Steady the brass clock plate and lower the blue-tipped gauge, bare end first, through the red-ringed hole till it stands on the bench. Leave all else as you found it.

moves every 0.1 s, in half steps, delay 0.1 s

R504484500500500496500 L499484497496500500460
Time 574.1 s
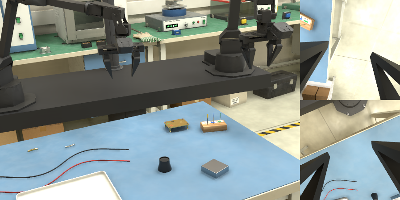C523 R472599540499600501595501532066 L585592526500600502595499531066

R512490492505508494500 L480496491490504498460
R523500482512522492500 L446512483480510496463
R534510469518536488500 L413540474473516492500
R538512460522544486500 L391560469471520491500
R539510461521546483500 L388566466468520492500
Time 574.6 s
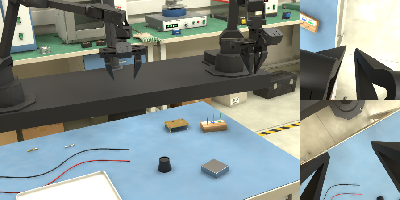C523 R474602538501600507598498520066 L577598524503600494596499527014

R540508465521546483500 L392566463468520492500
R538510469521544483500 L398566463468520492500
R536514468523544484500 L400560464468520492500
R534516467523544484500 L409554468470518493500
R530518467524546486500 L423546472474516495500
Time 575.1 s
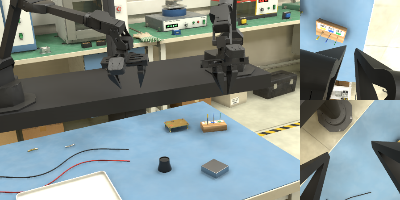C523 R480607531513597520599489487066 L556612517506596473599498514014

R531518470524546486500 L441532476478512495500
R531516474521544487500 L459520479482508496500
R527508479516534488500 L474508484
R518502488 L487502490492504499500
R511496496505510494500
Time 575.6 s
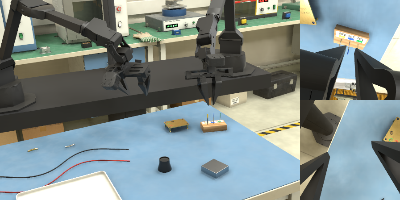C523 R485611526526592528590486460066 L546618514506592462600497509014

hold
hold
R509498491504510495500 L499496487496500500500
R516506479510522491500 L505498469494498499500
R524514467516534489500 L507500459492498499500
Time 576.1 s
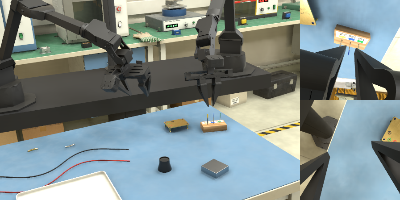C523 R487612526530591529588486454066 L546619513507592461600496508014

R528516458519542487500 L507496455
R530514457520544485500 L504498460
R533512460520542485500 L500500465
R534512463518542484500 L499502467
R534512463518542484500 L501500468
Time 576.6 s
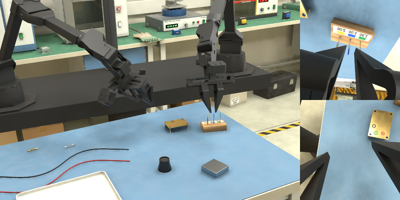C523 R492616518545584530571487431066 L547623508508591460599495509014

R534512463519544482500 L501496472
R534508463519542482500 L500492476
R529504469515536485500 L498488479
R519498478
hold
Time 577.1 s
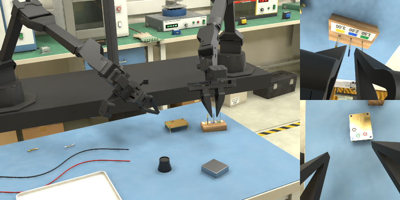C523 R498620512560576526549491413066 L547625505508591460599495509014

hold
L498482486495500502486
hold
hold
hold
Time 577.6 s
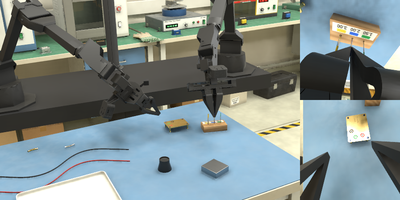C523 R499620511562575525547491412066 L547625505508591460599495509001

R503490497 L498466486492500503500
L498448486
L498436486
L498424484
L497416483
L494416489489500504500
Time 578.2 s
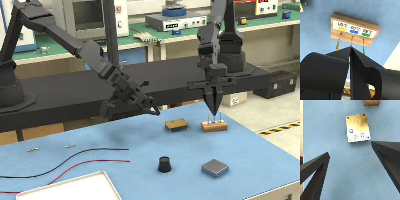C523 R499620511562575525546491412066 L547623505509592461599494508001

L481424509491510505500
L462436527491520505500
R503490497 L445456526494534504500
L432474511494542504500
L431478498494546504500
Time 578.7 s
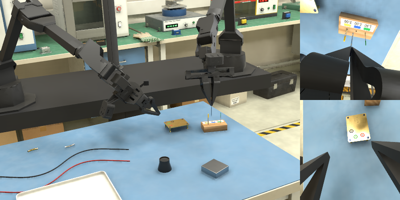C523 R499620511562575525546491412066 L544616508505591460600495500001

L436478491495546506500
L435478489495546506500
L433482488495546506500
L432484491497546507500
R510492498502502496500 L433484494498546505500
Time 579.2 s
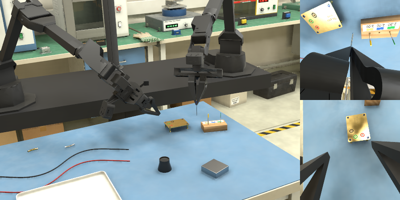C523 R499620511562575525546491412066 L532616509490592461594496466001

R539500496504510495500 L433484494498546505500
R570510494508516492500 L434484495498544505500
R583512495507518490500 L440486493499538506500
R574510500505514489500 L449490492498530505500
R553506499 L461492489496518505500
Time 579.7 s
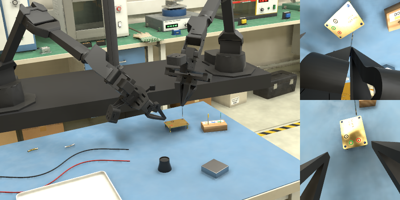C523 R505624511564573524540495408066 L520616509476592468577497437001

R535498496 L473492486
R523490493 L482488486494502504500
R516484494
hold
hold
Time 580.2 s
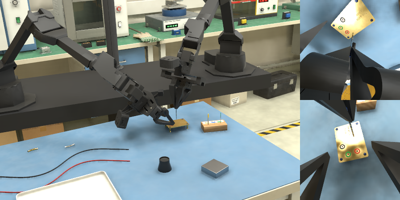C523 R510628511565572523537496407066 L516618509473591470572498431001

R506494492 L488492497496500505500
R500510489499502493500 L485502500498500505500
R498518490 L482502496
R496520489 L481500494497500503500
R500512491 L483492490495500502500
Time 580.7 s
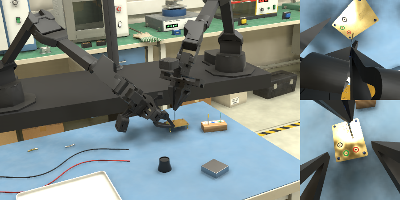C523 R510631511567571523537494407066 L515620509472591470573499431001

R502506495 L484484486
hold
hold
hold
hold
R502490496499502497478
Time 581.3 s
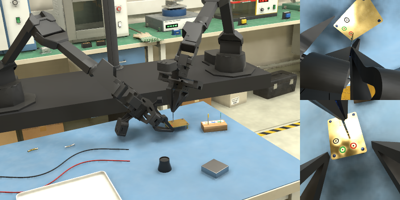C523 R510633510567571522536495407066 L513621509472591469573499431001

R503492497
hold
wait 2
R503492497
R502494496499500497490
hold
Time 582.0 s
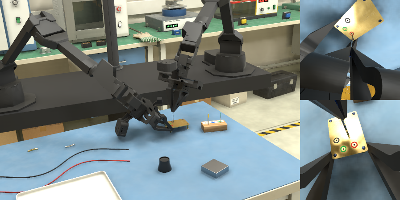C523 R510634510567571522536495407050 L513621509472591469573499431001

hold
hold
hold
L492486488
L491492485
L489494484
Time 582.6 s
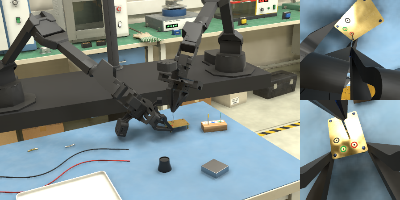C523 R510634510568570522536495407050 L513621509472591469573499431001

L489494484
hold
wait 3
L489484491
L486484492495502502500
L484484491
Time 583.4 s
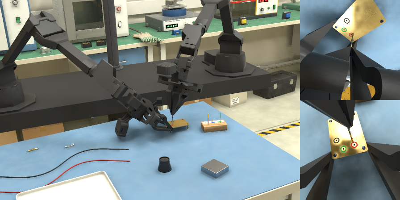C523 R510634510568570522536495407050 L513623508472591469573499431001

L485484489494502504500
hold
hold
hold
hold
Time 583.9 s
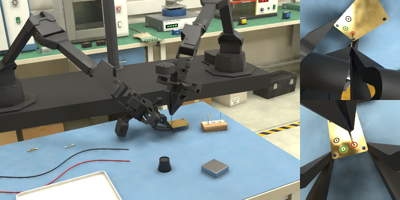C523 R510634510568570522536495407050 L512623507472591469572499431001

L491484491
hold
hold
L490484489
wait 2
L491484491
hold
L492484492
L496490494497500501500
L501494498498500499500
L503498499500500500500
L503500499
hold
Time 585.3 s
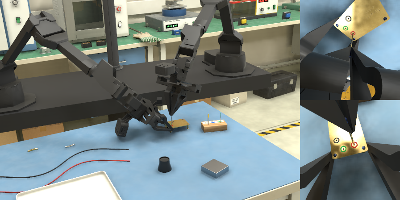C523 R510634510568570522536495407050 L512623507472591469572498431001

hold
L501496498500498500500
hold
hold
L503498499
L504502500501500498500
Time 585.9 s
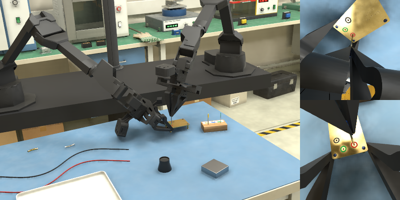C523 R510634510568570522536495407050 L512624507472591469573499431001

L503504499
L503506499
L503508499500500500500
L503512499
L501514498
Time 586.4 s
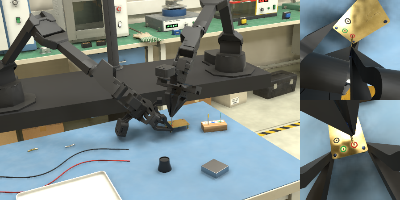C523 R510634510568570522536495407050 L512624507473591469572499431001

L501514498497500501500
hold
hold
hold
L501502498500500500500
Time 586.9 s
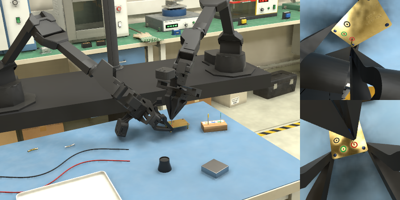C523 R510634510568570522536495407050 L512627507472591469572498431001

L501500498
L501502498
L501504498
hold
hold
L501504498500500500515
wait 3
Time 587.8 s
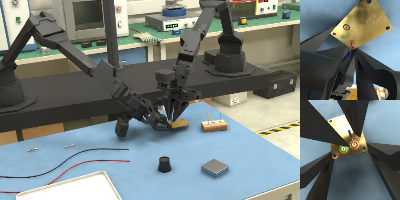C523 R510634510568570522536495407050 L512628508473591470572499431015

hold
hold
R503492497498500499516 L503464497497500503500
R503490497 L508440501494500504500
R505490498499502497500 L516422507
R507480499 L521402512
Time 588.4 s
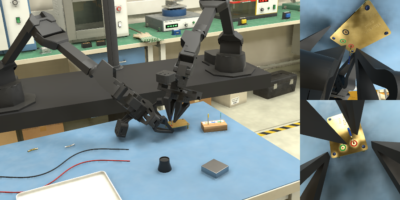C523 R510634510567571522536495407066 L513628509473592471572499431015

R513452499499498493500 L531394525
R517420501495494491500 L540394538
R504386500 L545394546
R489356500495498491500 L547400547
R463342503494500489500 L540414544
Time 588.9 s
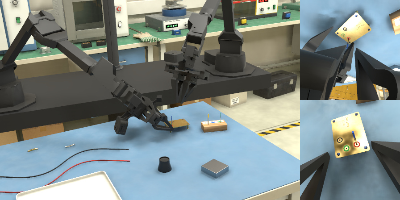C523 R509632511566571524537496407066 L519615515473591470572499431015

R441360511 L532430536
R434386515 L519448522
R442410518498500495500
R463434514 L503468503
R483450510
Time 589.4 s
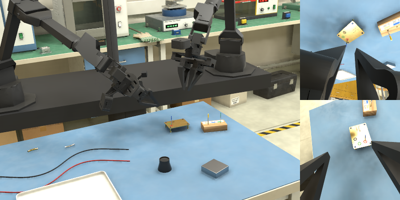C523 R498612514567570523537495407066 L525607522472591470572499431015

hold
R501460498499500493500
hold
hold
hold
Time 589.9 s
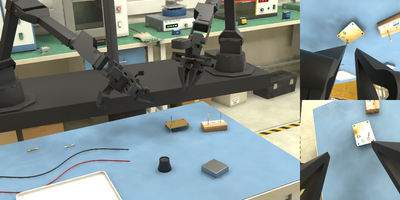C523 R497612515567571524538496407066 L525607522473591470572499431015

hold
hold
hold
hold
hold
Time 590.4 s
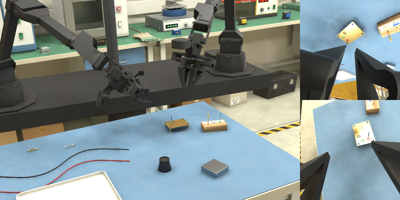C523 R497612515567570524538496407066 L525607522473591470572499431015

hold
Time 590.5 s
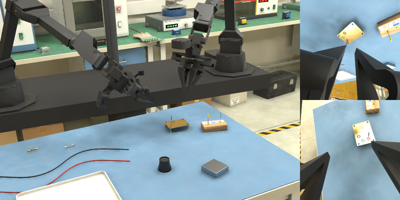C523 R497612515567570524538496407066 L525607522473591470572499431015

hold
hold
hold
hold
hold
hold
hold
hold
hold
hold
hold
hold
hold
hold
hold
hold
hold
hold
hold
hold
hold
hold
hold
hold
hold
hold
hold
hold
hold
hold
hold
hold
hold
hold
hold
hold
hold
hold
hold
hold
hold
hold
hold
hold
hold
hold
hold
hold
hold
hold
hold
hold
hold
hold
hold
hold
hold
hold
hold
hold
hold
hold
hold
hold
hold
R504462495
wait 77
done
